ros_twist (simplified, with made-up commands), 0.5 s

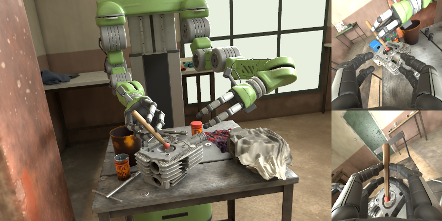R 717 -89 169, 97 18 -16, 6 -83 -55, 7, tips 19 -12 146, 18 11 146, -18 11 146, -18 -12 145. L 685 72 161, 12 -91 -40, -90 7 -42, 60, tips 19 38 147, 18 -38 147, -18 -38 146, -18 38 146. Base. Camera 1329 -98 398, -95 9 -29, 12 99 -9

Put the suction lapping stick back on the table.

right_twist: {linear: {x: 0.001, y: 0.000, z: 0.017}, angular: {x: 0.00, y: 0.00, z: 0.00}}
right_gripper: {position: 0.000}
right_thumb: {thumb_x: -0.002, thumb_y: 0.000, thumb_z: 0.000}
right_index: {index_x: 0.004, index_y: 0.000, index_z: 0.000}
right_middle: {middle_x: 0.004, middle_y: 0.000, middle_z: 0.000}
right_ring: {ring_x: 0.004, ring_y: 0.000, ring_z: -0.002}
left_twist: {linear: {x: 0.001, y: 0.001, z: 0.016}, angular: {x: 0.00, y: 0.00, z: 0.00}}
left_gripper: {position: 0.061}
left_thumb: {thumb_x: 0.000, thumb_y: 0.000, thumb_z: 0.000}
left_index: {index_x: 0.000, index_y: 0.000, index_z: 0.000}
left_middle: {middle_x: 0.000, middle_y: 0.000, middle_z: 0.000}
left_ring: {ring_x: 0.000, ring_y: 0.000, ring_z: 0.000}
cmd_vel: {linear: {x: 0.000, y: 0.000}, angular: {z: 0.000}}
